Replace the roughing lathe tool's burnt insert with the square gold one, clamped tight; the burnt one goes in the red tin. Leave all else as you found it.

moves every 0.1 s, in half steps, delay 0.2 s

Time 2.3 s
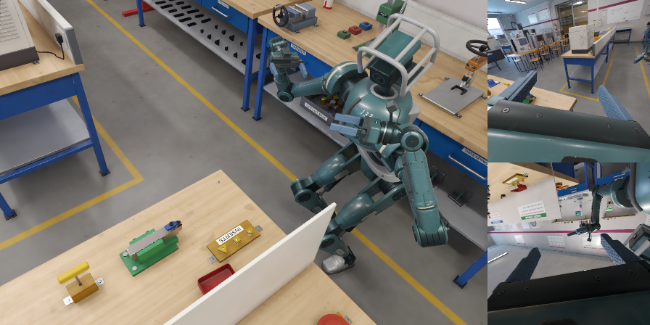C545 R558689557519507402598506520110e570755626 L577663460407506535535537586110e655720404

hold
R500496500 L500496500
R500486500e500486500 L500486500e500486500
R500472500e502472499 L500472500e500472500
R500460500e502460499 L500460500e500460500
R500452500e498452501 L500452500e500450500
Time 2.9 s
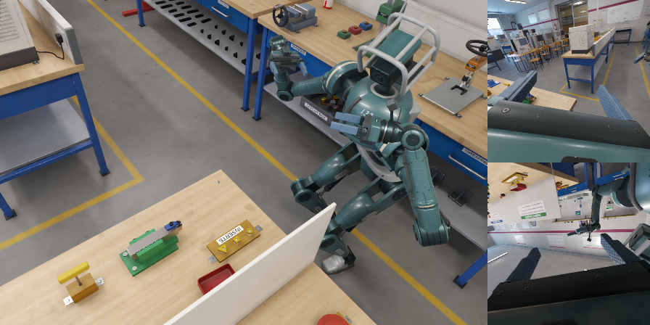C545 R558687557519507402598506520110e570754626 L577661460407506535535537586110e655719404

R500446500e494446501 L500446500e499444498
R500452500e496452500 L500450500e499450498
R500458500e500458500 L500456500e500456500
R500458500e500458500 L500458500e500458500
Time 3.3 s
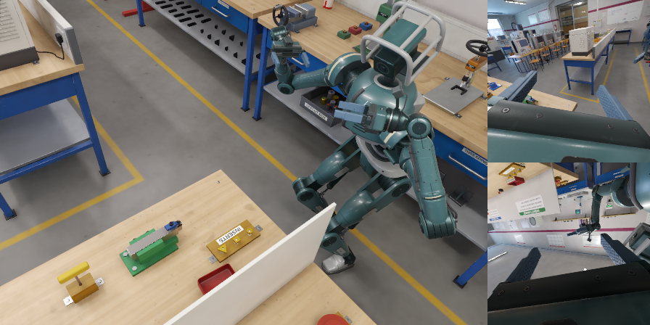C545 R558676557519507402598506520110e569743627 L577650460407506535535537586110e655709404

R500456500e500458500 L500458500e500458500
R500460500e500460500 L500460500e500460500
R500462500e503462501 L500462500e500462500
R500460500e503460501 L500460500e500460500
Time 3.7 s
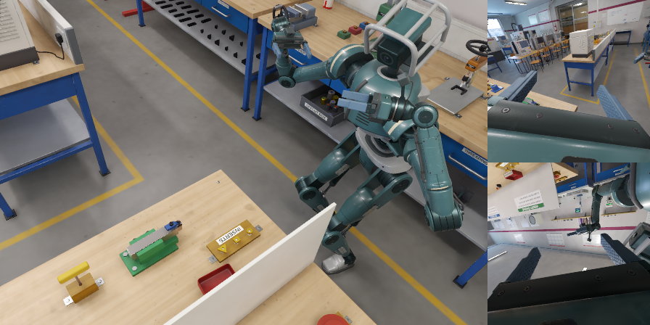C545 R558667557519507402598506520110e569734627 L577641460407506535535537586110e655699404

R500456500e500456500 L500456500e500456500
R500460500e502460499 L500460500e500458500
R500470500e506468499 L500470500e501470502
R500484500e506482499 L498484501
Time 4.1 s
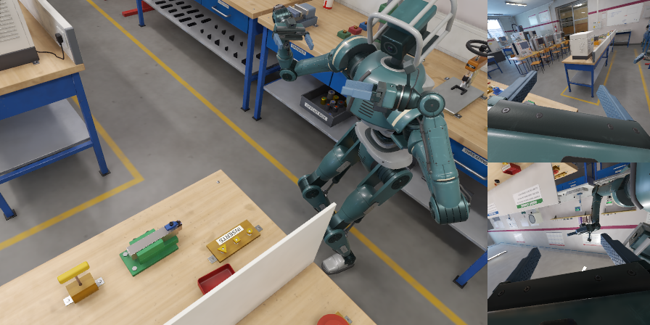C545 R558658557519507402598506520110e569725627 L577632460407506535535537586110e655690404

hold
L500500500
hold
hold
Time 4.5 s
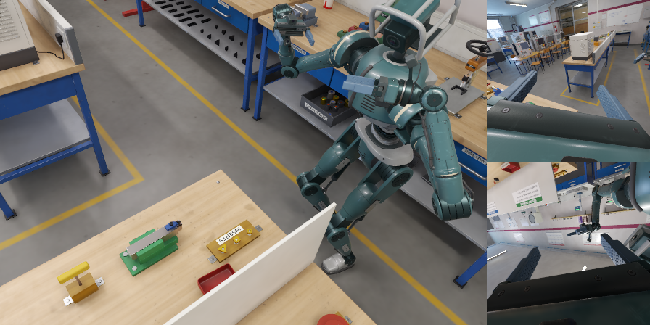C545 R558655557519507402598506520110e570721626 L577629460407506535535537586110e655686404

hold
hold
B501499502
B502497503
B503495505
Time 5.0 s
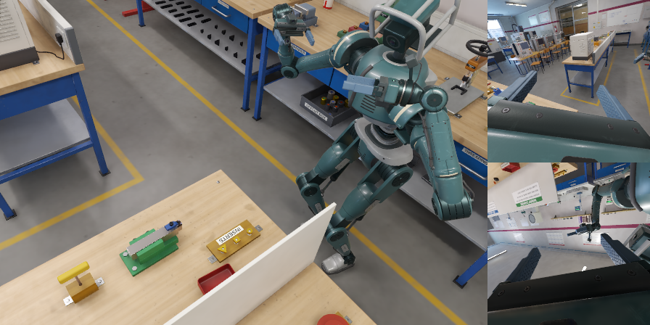C545 R558655557519507402598506520110e570721626 L577629460407506535535537586110e655686404

B504493507
B504491509
B505490510
B506489512
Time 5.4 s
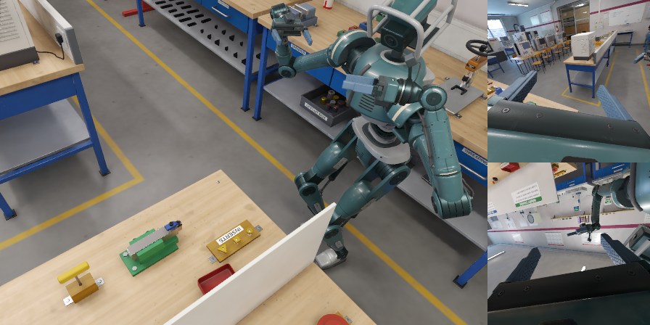C545 R556655557521507402598506521110e567721627 L577629460406506534534537586110e656686406

B508487513
B509486515
B509484517
B510483519
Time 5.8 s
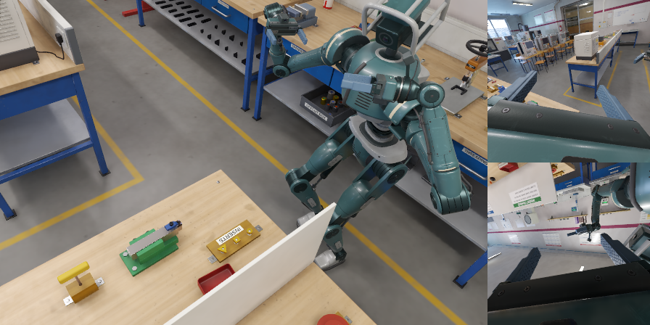C545 R552655557524507403597506524110e560721628 L576629461405506531531537588110e656686410

B511481520
B512479521
B512478523
B513477524
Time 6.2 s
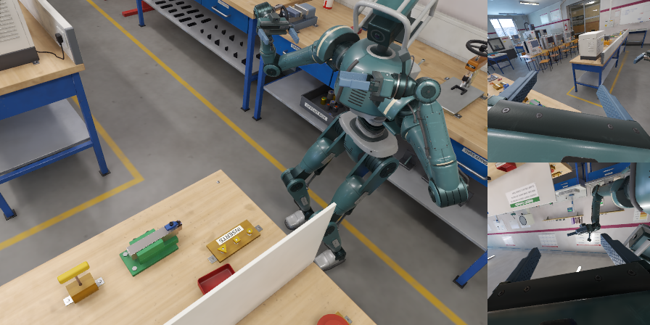C545 R544655558530507405595506531110e549721628 L573629463403506525525537589110e657686416

B514476526
B515474527
B516473528
B517472530
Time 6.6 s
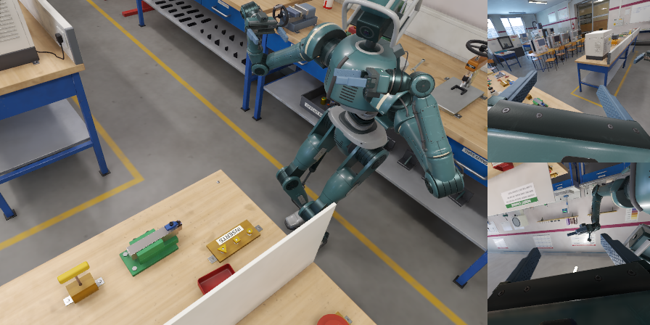C545 R534655558537507408592506538110e534721628 L571629466402506517518537591110e658686425

B518471531
B518470532
B519468534
B519467535
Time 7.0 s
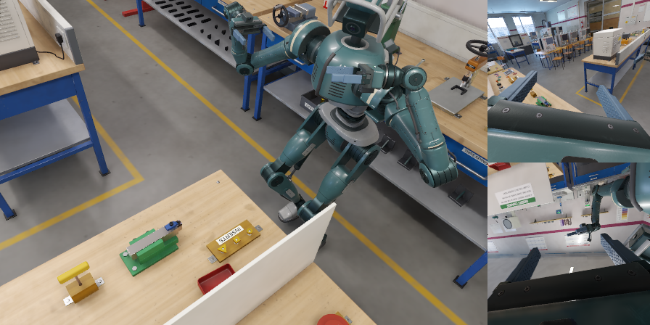C545 R522655556546507411589506546110e516721627 L567629468401506508510537592110e658686435

B520467535
B520466536
B521465537
B522464538
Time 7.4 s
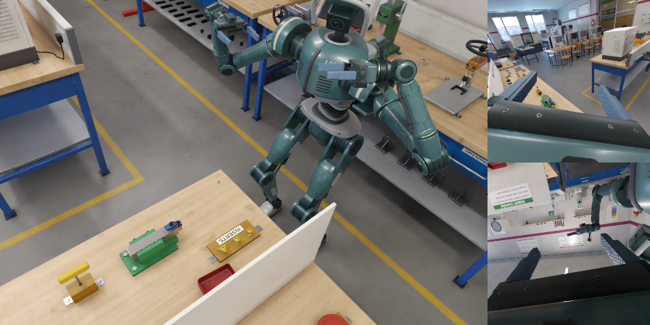C545 R508655554555507417583506555110e495721623 L562629471400506498500537593110e656686447

B522464539
B522463540
B523462541
B523461541
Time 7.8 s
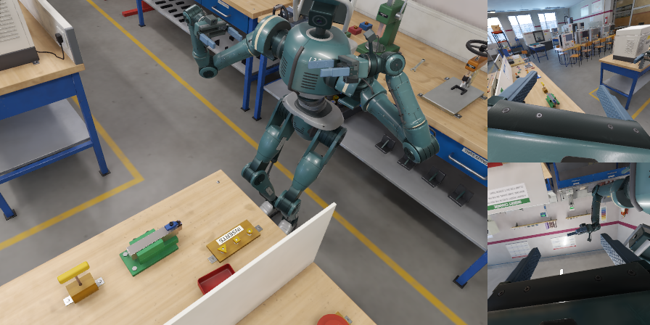C545 R494655549564507424576506564110e473721617 L557629473401506486489537592110e653686460

B523461541
B524461542
B524461542
B524461542
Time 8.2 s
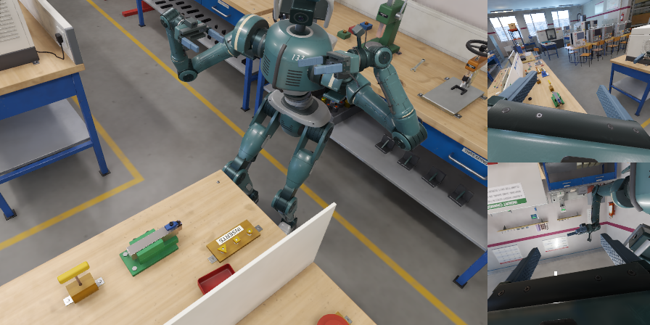C545 R479655542573507432567506574110e450721607 L552629475404506474478537590110e648686474

B524460542
B524460543
B524460543
B524460542
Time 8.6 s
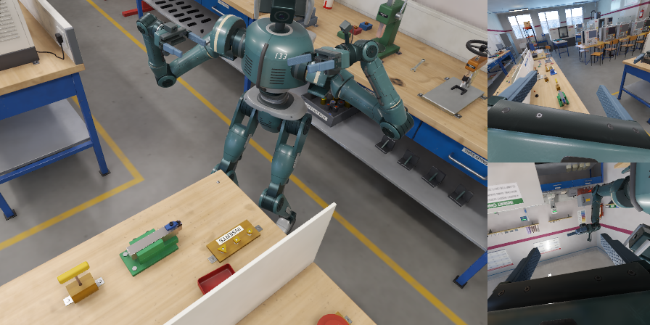C545 R465655533581507442557506582110e428721593 L546629476408506461466537586110e642686487

B525460543
B525460543
B524460543
B524460542
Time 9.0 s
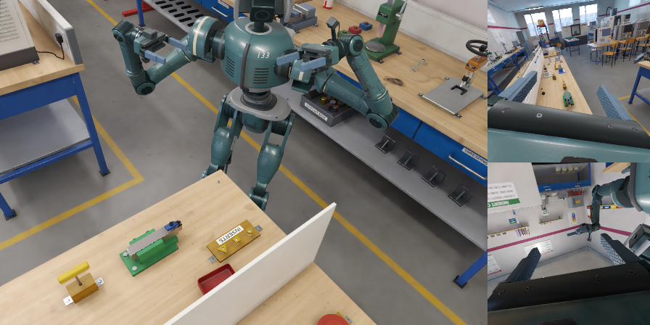C545 R452655522588507453546506588110e408721577 L539629476414506450455537581110e633686500

B524460542
B523461541
B523462541
B523463540
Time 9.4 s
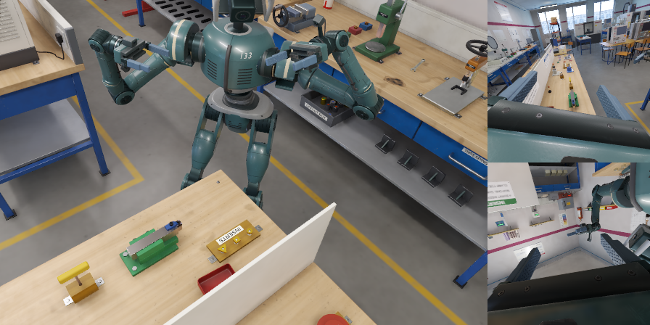C545 R440655510593507465535506594110e389721559 L533629475421506439445537575110e623686511

B523463540
B522463539
B521463538
B521465537
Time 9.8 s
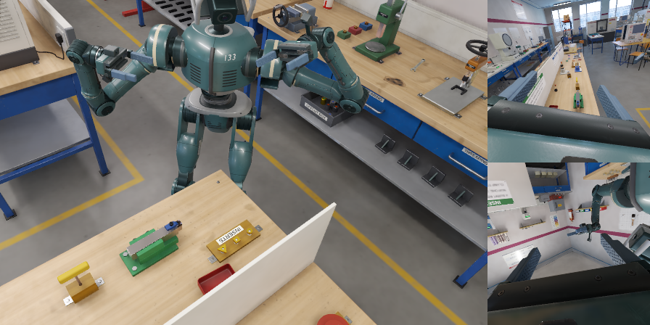C545 R431655497597507477523506597110e375721539 L527629474429506430436537568110e612686520

B521466537
B520467536
B519467535
B519468534
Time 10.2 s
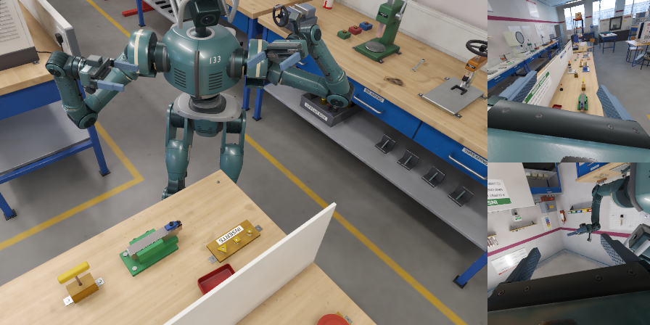C545 R424655484599507488512506599110e363721519 L522629472437506422429537560110e601686528

B519469533
B518470531
B517471530
B516473529
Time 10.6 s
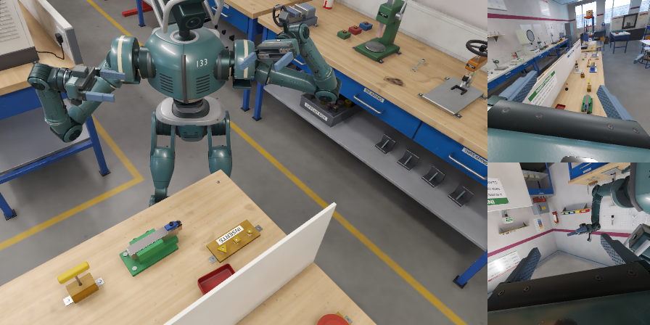C545 R419655472600507498502506600110e354721500 L518629469446506416423537553110e590686534

B515474528
B514475526
B514476525
B513478524
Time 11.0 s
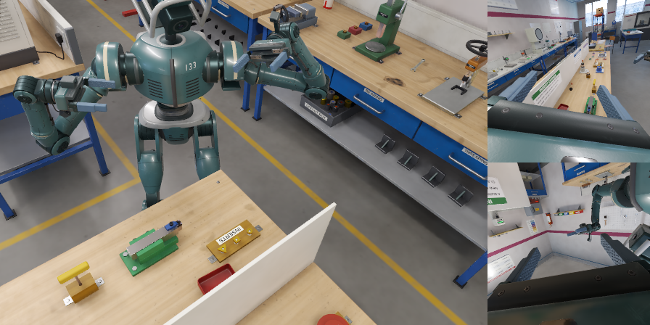C545 R416655461600507507493506600110e349721483 L514629467453506412419537546110e581686538

B512479522
B511481520
B511482519
B510483518
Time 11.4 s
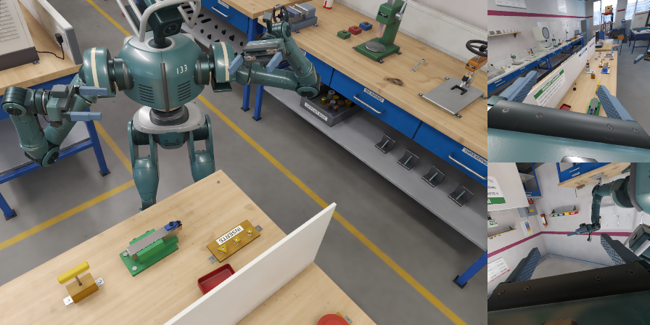C545 R414655452599507514486506599110e345721469 L512629465459506409416537540110e573686540

B509485516
B507487514
B506488512
B506489511
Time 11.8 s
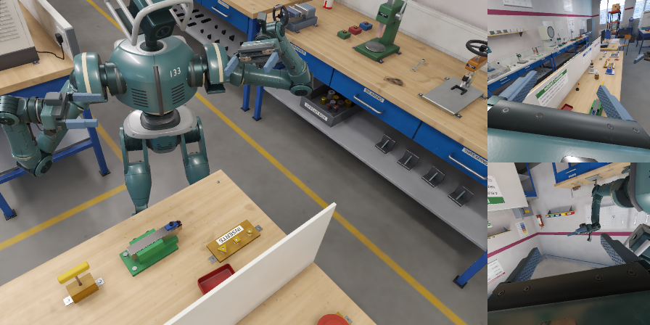C545 R413655445598507519481506598110e343721458 L510629464464506407414537535110e566686542

B505491509
B504493507
B503495506
B502496504
